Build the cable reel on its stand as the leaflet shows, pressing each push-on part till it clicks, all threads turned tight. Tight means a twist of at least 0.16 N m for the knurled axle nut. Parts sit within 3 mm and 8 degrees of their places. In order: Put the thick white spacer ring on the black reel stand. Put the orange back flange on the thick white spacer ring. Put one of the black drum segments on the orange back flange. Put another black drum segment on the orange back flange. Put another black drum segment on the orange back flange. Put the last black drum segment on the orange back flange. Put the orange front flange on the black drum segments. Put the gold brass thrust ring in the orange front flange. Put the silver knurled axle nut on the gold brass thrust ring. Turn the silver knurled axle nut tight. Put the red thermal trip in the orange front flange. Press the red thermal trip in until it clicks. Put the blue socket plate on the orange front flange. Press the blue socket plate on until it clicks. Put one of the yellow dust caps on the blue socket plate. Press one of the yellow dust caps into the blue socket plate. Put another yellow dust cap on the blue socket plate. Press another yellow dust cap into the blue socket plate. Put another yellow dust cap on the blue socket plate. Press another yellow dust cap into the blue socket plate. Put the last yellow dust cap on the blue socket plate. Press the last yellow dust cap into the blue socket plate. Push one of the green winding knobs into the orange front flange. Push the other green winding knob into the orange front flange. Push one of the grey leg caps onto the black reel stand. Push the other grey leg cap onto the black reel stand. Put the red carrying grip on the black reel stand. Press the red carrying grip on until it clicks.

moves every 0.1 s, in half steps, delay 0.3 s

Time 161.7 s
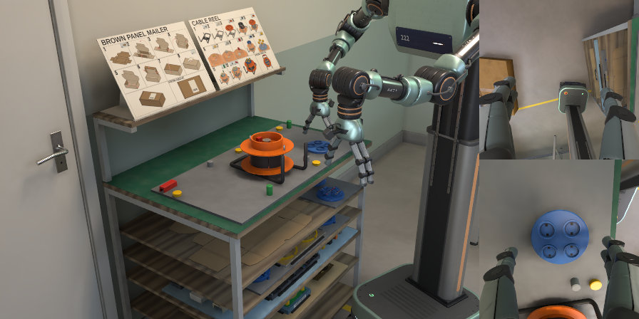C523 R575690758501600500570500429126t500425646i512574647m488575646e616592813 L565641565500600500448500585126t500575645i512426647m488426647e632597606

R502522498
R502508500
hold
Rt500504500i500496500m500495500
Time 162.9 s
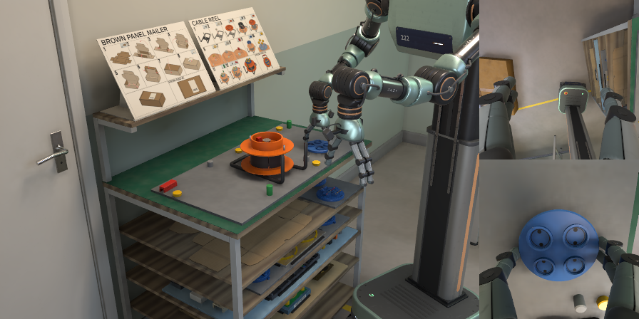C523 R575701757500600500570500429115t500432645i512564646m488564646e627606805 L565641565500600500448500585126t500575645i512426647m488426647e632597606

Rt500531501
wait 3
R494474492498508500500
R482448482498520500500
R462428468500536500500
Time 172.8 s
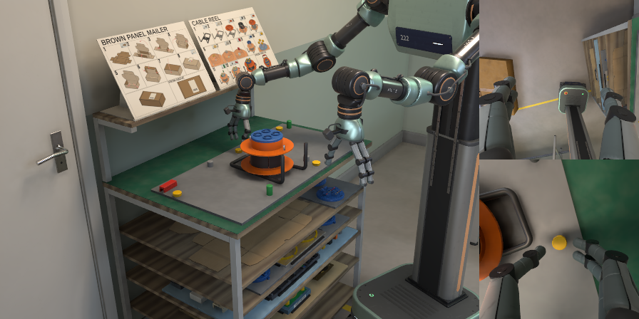C523 R492689756486598489441500580043t500470646i512530647m488530647e578611770 L565641565500600500448500585126t500575645i512426647m488426647e632598606

R504496498
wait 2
R504524498
R506550498
R506554496
R502538498
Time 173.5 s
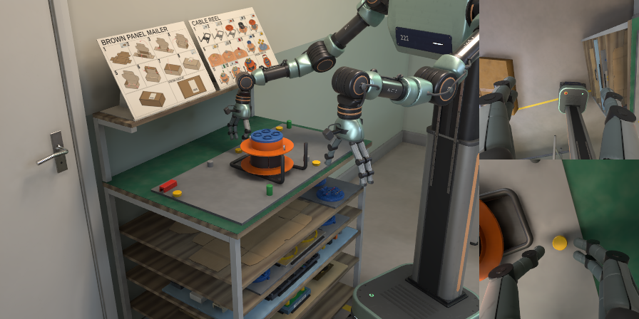C523 R492690756486598489441500580044t500469646i512530647m488530647e578611770 L565641565500600500448500585126t500575645i512426647m488426647e632598606

R502518500
R504504500
hold
Rt500505500i500496500m500495500
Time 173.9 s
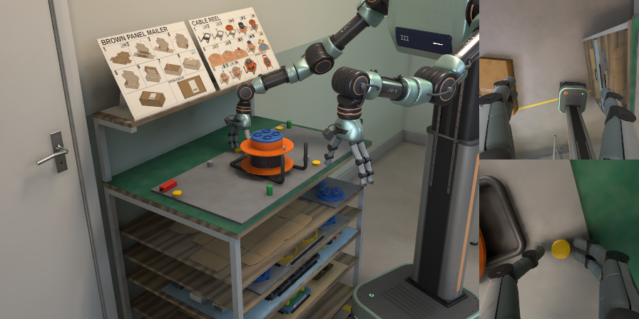C523 R493700755486598489441501580044t500469646i512530647m488530647e575612764 L565641565500600500448500585126t500575645i512426647m488426647e632598606

R504496500t500512500i500488500m500488500
Rt500512500i500488500m500488500
Rt500504499i500497499m500497499
Rt500509497i500493498m500493498
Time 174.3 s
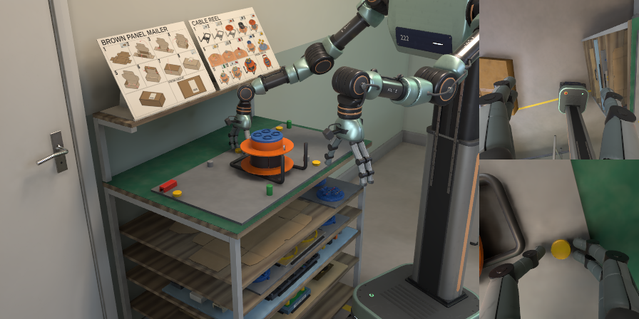C523 R493700755486598489440500580039t500471646i512528647m488528647e575612763 L565641565500600500448500585126t500575645i512426647m488426647e632598606

Rt500516494i500488496m500488496
Rt500519492i500485495m500485495
hold
Rt500518493i500485495m500485495
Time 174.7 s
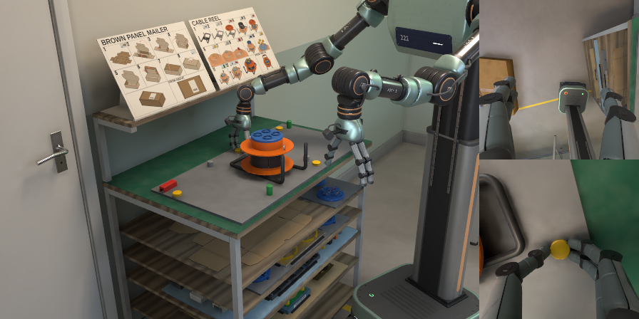C523 R493700755486598489441500580025t500479645i512521646m488521646e575612763 L565641565500600500448500585126t500575645i512426647m488426647e632598606

Rm500484495
hold
R504492498
R506470490500494502500
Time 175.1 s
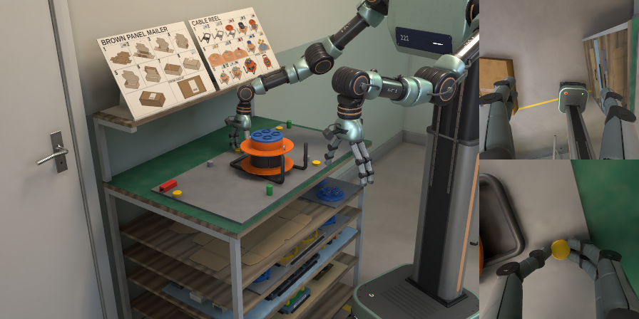C523 R493700755486598489441500580022t500481645i512520646m488520646e575612763 L565641565500600500448500585126t500575645i512426647m488426647e632598606

R512446478500488502500
R521424458502478500500
R529410442502470500500
R531406432500464500500
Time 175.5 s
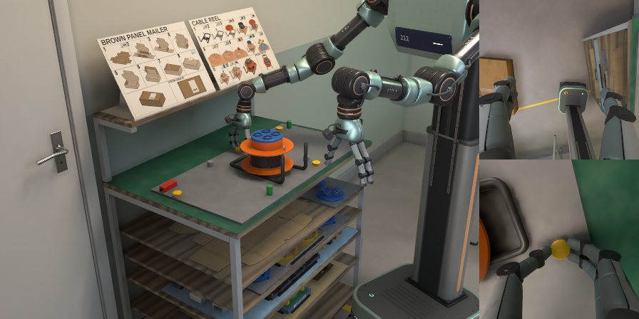C523 R493697754486598489438500579022t500480645i512520646m488520647e576612765 L565641565500600500448500585126t500575645i512426647m488426647e632598606

R531408432500464500500
R529404430500462500500
R529406430500462500500
R531410426500462500500
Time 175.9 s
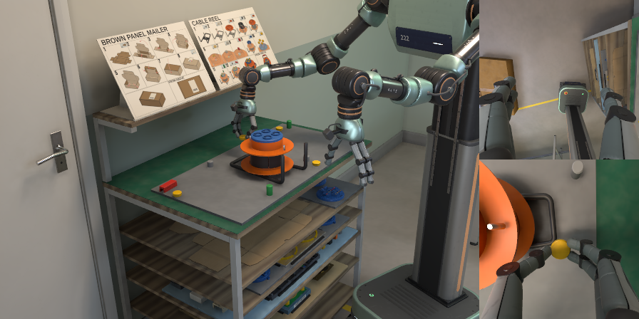C523 R499679742488598487423499563022t500480645i512520646m488520647e582614772 L565641565500600500448500585126t500575645i512426647m488426647e632598606

R535422422500464500500
R537448414500464500500
R539478410500466500500
R531508426500472500500
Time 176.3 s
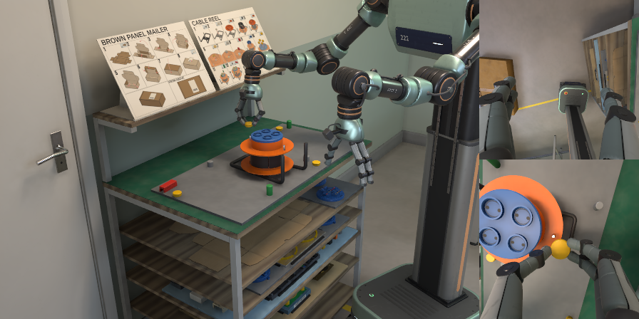C523 R504660727491598485408498540022t500480645i512520646m488520647e581614771 L565641565500600500448500585126t500575645i512426647m488426647e632597606

R519526456500482500500
R510522482
R506508498498498500500
hold
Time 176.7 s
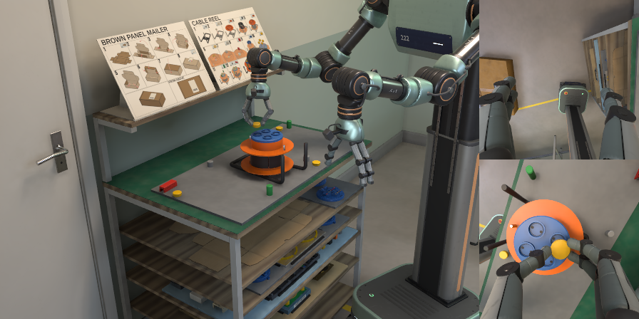C523 R511658711494599484402498519022t500480645i512520646m488520647e582619759 L565641565500600500448500585126t500575645i512426647m488426647e632598606

R502498502
hold
hold
hold
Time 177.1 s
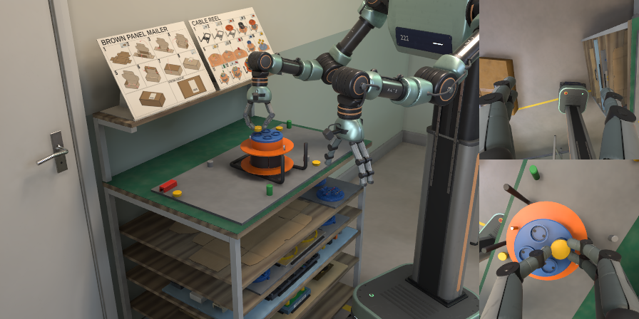C523 R512660710495598483401498517022t500480645i512520646m488520647e583620757 L565641565500600500448500585126t500575645i512426647m488426647e632598606

hold
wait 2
R502498502
R502498502
R502498502
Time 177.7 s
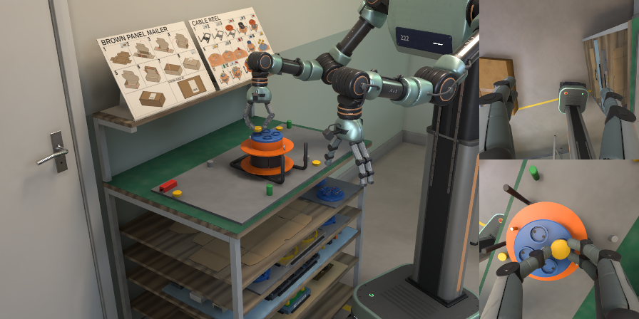C523 R512660709495598483401498517022t500480645i512520646m488520647e583620757 L565641565500600500448500585126t500575645i512426647m488426647e632598606

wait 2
R502508502502500500500
R502518504
R502518502
R502514500
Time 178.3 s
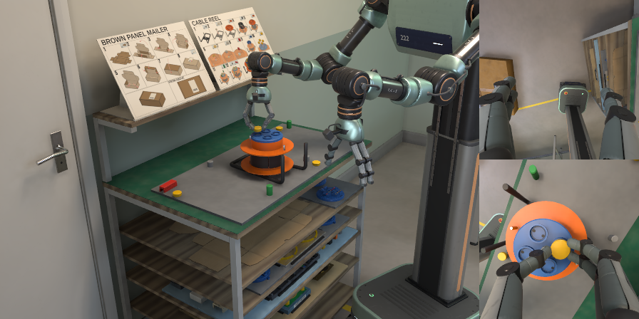C523 R511660710495598483401498517022t500480645i512520646m488520647e583620757 L565641565500600500448500585126t500575645i512426647m488426647e632598606

R502508500
hold
hold
Rt500509497i500493498m500492497
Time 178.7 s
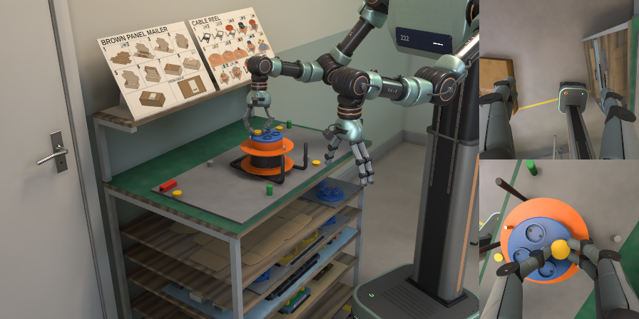C523 R511664710495599484401498517022t500480645i512520646m488520647e584621756 L565641565500600500448500585126t500575645i512426647m488426647e632598606

Rt500501500i500499500m500499500
Rt500499500i500501500m500502500
Rt500498500i500503500m500503500
Rt500497500i500503500m500503500
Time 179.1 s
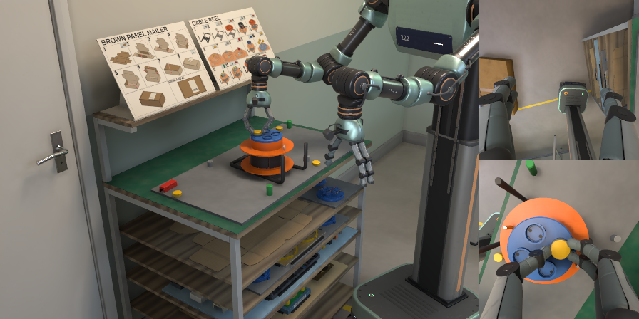C523 R511664710495598484401498517023t500480645i512520646m488520647e584621756 L565641565500600500448500585126t500575645i512426647m488426647e632598606

hold
hold
Rt500499500m500501500
R502488500
R502472500m500501500
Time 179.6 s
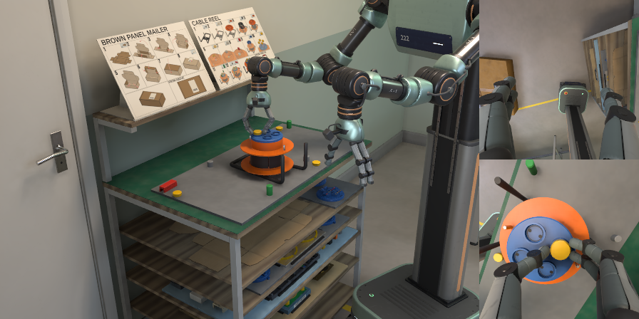C523 R511665710495599484401498517031t500476645i512524646m488524647e584621756 L565641565500600500448500585126t500575645i512426647m488426647e632598606

R502468500502500500500t500504500i500495500m500495500
R504482498506500500500
R504494498508500498500t500504500i500495500m500495500
R504498498508500496500t500504500i500495500m500494500
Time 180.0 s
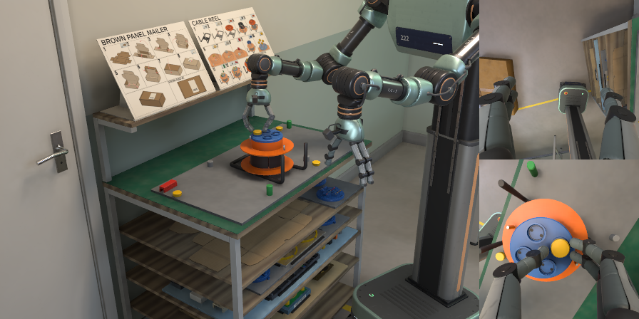C523 R511661710495599484401498517032t500476645i512524646m488524647e584621757 L565641565500600500448500585126t500575645i512426647m488426647e632598606

R502498498510500496500t500504500i500495500m500495500
R502498498510500498500t500504500i500495500m500494500
R504498498510500498500t500504500i500495500m500494500
R504498500508500498500t500504500i500495500m500494500
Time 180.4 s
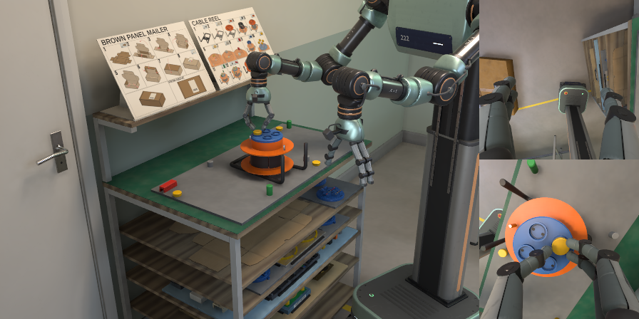C523 R511660710497599489401499517020t500481645i512518647m488518647e582620753 L565641565500600500448500585126t500575645i512426647m488426647e632598606

R504498500508500498500t500504500i500495500
R504500500510500498500t500501500i500499500m500499500
R504506498508500498500t500505498i500496498m500495498
R502518500t500502500i500499500m500499500
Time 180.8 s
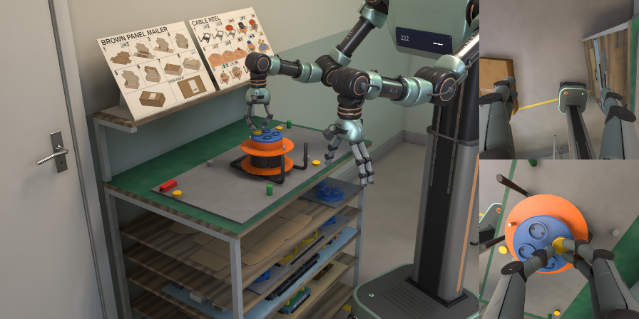C523 R512660710498600496401499517009t500486645i512512647m488511647e582620749 L565641565500600500448500585126t500575645i512426647m488426647e632598606

R502526500t500505498i500496498m500495498
R504534502t500508497i500494498m500494498
R506538502t500504498i500497499m500497499
Rt500501500i500500501m500498501
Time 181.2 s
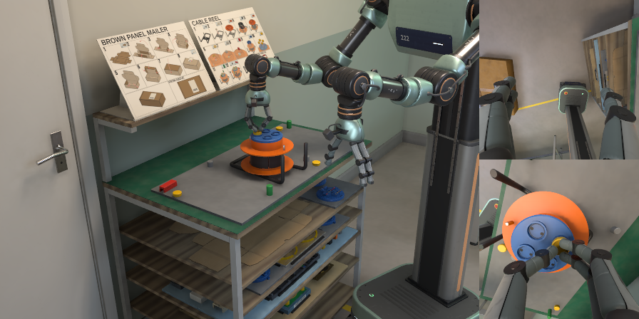C523 R511662710499600500401499517002t500489644i512509645m488507645e581620745 L565641565500600500448500585126t500575645i512426647m488426647e632598606

Ri500501501m500499501
hold
hold
R504512504t500500501i500502501m500500501
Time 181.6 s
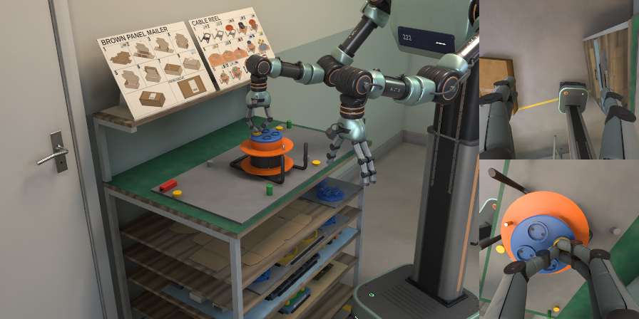C523 R512663710498600500401498517000t500491643i512505644m488506644e581620745 L566640565500600500448500585126t500575645i512426647m488426647e632597606

R504488504t500497502i500506502m500504502
R502458502t500493502i500510502m500509502
R504436502t500492502i500510502m500510502
R508448502i500506501
